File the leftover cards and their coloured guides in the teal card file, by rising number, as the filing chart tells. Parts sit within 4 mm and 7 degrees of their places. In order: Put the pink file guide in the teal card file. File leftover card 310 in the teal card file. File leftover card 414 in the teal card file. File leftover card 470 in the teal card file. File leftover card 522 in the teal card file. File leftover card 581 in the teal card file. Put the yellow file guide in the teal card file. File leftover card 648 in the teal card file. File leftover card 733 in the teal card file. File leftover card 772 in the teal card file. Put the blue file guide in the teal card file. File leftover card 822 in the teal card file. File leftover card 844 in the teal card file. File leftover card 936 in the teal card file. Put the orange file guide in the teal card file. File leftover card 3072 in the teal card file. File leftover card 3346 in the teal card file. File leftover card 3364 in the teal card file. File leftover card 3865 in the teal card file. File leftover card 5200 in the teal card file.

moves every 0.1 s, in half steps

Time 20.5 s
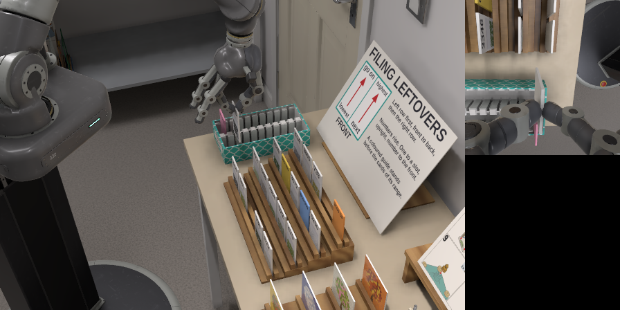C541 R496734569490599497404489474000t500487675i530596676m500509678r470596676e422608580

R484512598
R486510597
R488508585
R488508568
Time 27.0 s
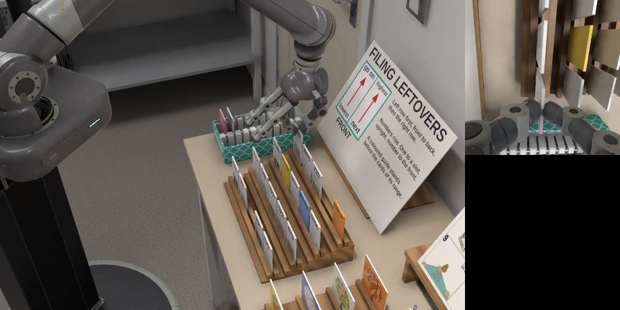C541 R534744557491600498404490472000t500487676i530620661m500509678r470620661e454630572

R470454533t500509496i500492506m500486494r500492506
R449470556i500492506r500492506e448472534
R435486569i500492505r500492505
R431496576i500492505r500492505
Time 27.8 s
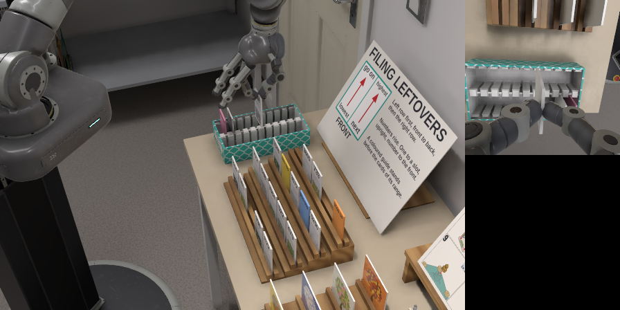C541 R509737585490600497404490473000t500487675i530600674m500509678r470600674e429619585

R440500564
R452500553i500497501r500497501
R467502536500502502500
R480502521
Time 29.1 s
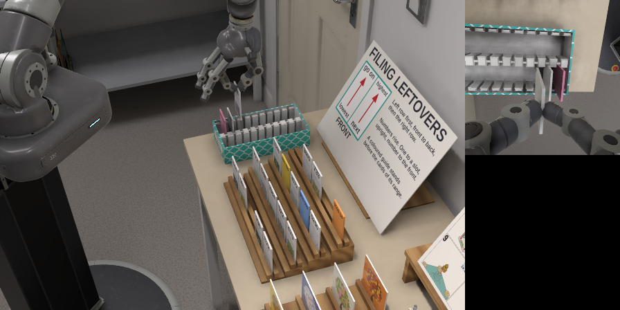C541 R497743598490599496404489474000t500487675i530595676m500509678r470595676e421621592

R500540498
R500526500
R499518504
R498514509
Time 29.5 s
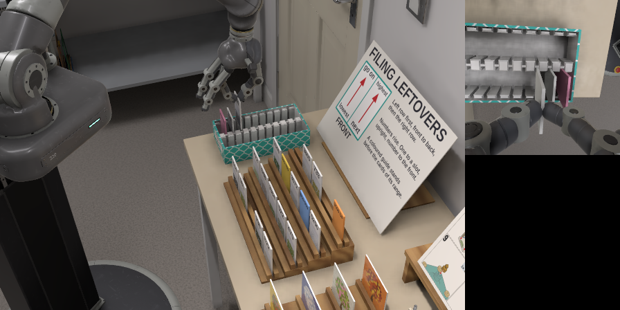C541 R497751599490599496404489474000t500487675i530595676m500509678r470595676e423625593

R499516504
R500524498
R502536498500500502500
R503544497
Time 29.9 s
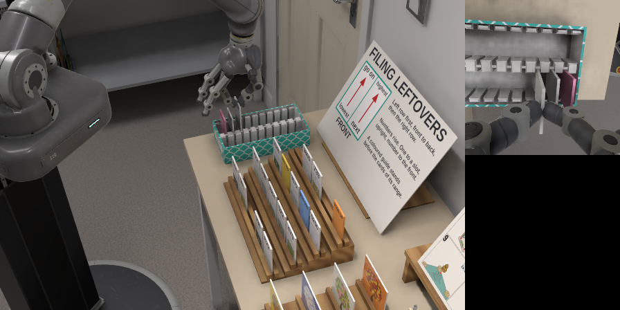C541 R497756599489599496404489474000t500487675i530595676m500509678r470595676e425629595

R503538497500500502500
R502526500500500502500
R500512500
hold
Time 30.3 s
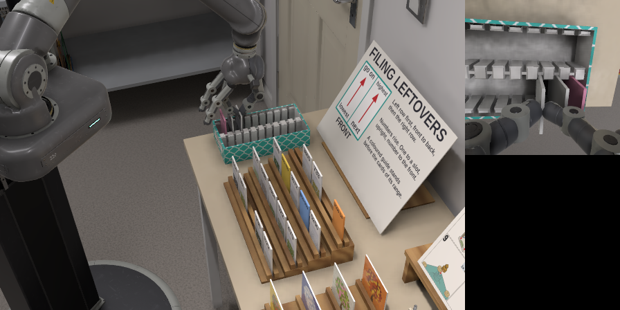C541 R497763599488599496404487474000t500487675i530595676m500509678r470595676e428633596

hold
hold
hold
R500500500t500504498m500493497
R502500500t500499500m500499500
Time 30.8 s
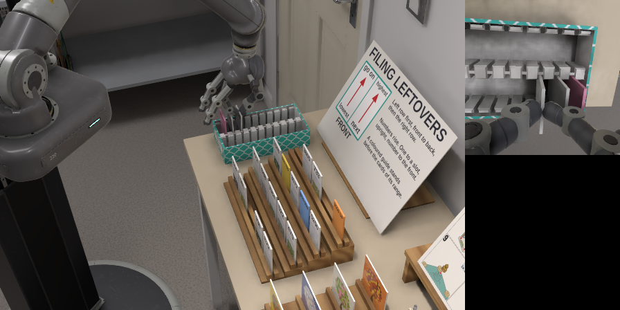C541 R497763599488599496404488474000t500487675i530595676m500510678r470595676e428633596

R502496500t500499500m500501500
R502490500t500497500m500502500
R502474500t500496500m500503500
R502458491t500496500i500508496m500505499r500508496
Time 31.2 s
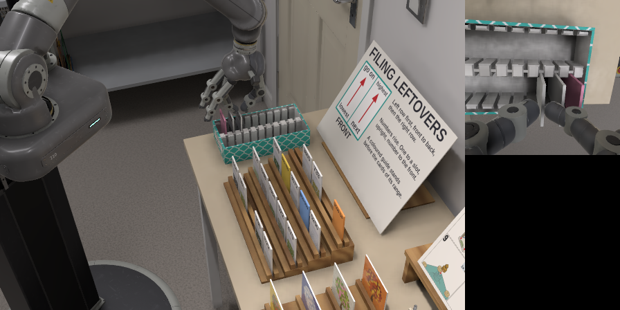C541 R498758599488599496404488474006t500484676i530595676m500513678r470595676e427631595

R508448463t500497500i500516491r500516491
R517448435t500498500i500517490m500503500r500517490
R522462413i500516490r500516490
R526478400i500512492r500512492
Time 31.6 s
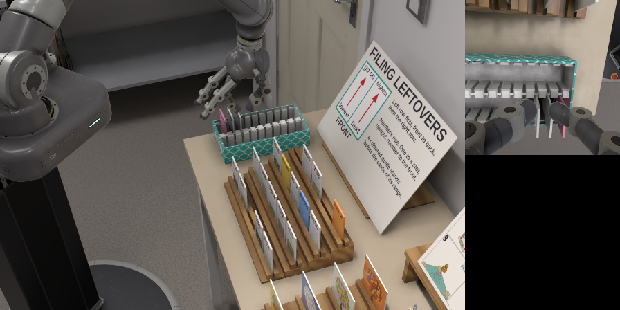C541 R501749583489599496404488473012t500481676i530615664m500517678r470615664e428623589

R527490396i500510493r500510493
R527494396i500507494r500507494
R527496396i500504496r500504496
R527496396
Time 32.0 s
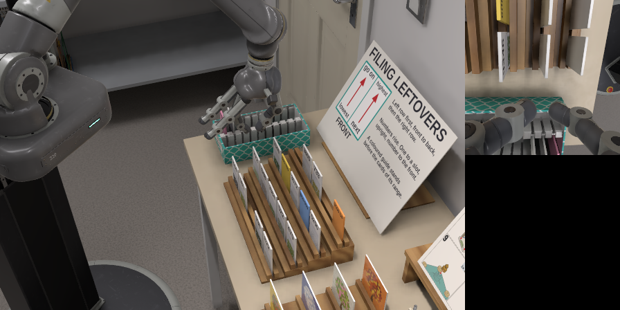C541 R507748560488599497404488473012t500481676i530620661m500517678r470620661e437619580

R527494396i500505496r500505496
R525494396500500498500i500505496r500505496
R525496396e539502461
R527498396
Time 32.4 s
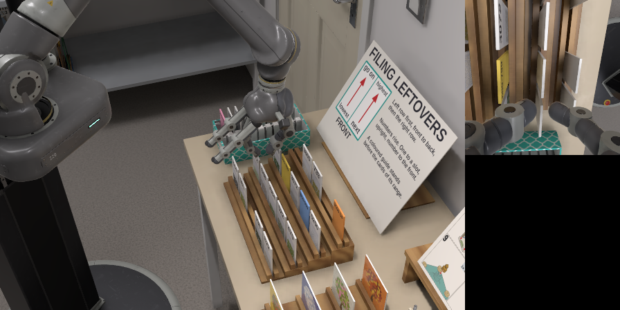C541 R513747536489599497404488473012t500481676i530624658m500517678r470624658e446619570

R527498398
R527496396
R527494396502500498500
R525496396
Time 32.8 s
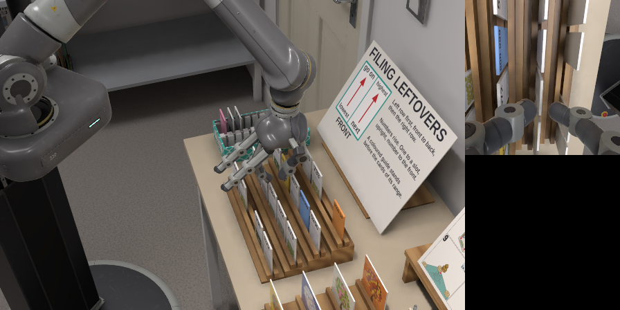C541 R519746513489599498404489473012t500481676i530624657m500517678r470624657e456620558

R525498396
R527500398
R526508404
R521520416
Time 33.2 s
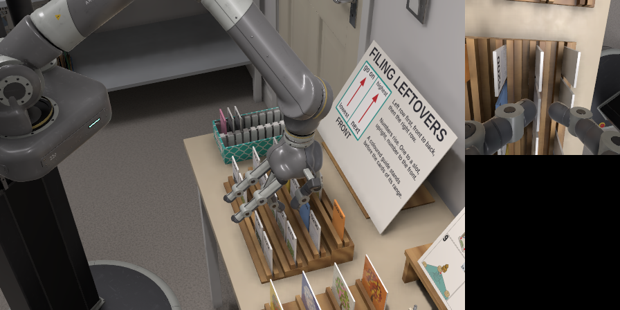C541 R524747491489599498404489473012t500481676i530624657m500517678r470624657e465624545

R513538444
R507550474
R503544493
R500528500
